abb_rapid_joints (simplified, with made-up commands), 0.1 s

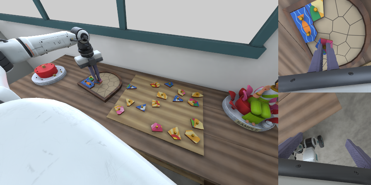R joints -3 106 14 126 -70 89 -116, 320 -365 184, 0 0 -100, -42 -91 0, 128. L joints 87 85 -91 86 -90 86 79, 396 564 71, 0 0 -100, 98 -21 0, 10. Torso joints 327. Base. Head 36 47. Camera 135 47 495, 55 40 -73, 58 -81 0
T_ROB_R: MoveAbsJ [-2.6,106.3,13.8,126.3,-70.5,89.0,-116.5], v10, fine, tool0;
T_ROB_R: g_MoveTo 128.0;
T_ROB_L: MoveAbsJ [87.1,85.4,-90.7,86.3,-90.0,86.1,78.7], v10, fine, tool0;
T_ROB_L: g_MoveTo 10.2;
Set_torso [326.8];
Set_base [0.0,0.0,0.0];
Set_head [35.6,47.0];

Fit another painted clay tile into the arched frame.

T_ROB_L: MoveAbsJ [86.5,85.4,-90.7,84.7,-90.2,85.9,81.8], v80, fine, tool0;
T_ROB_L: g_MoveTo 6.4;
Set_base [-0.1,-0.1,0.0];
Set_head [35.5,47.0];
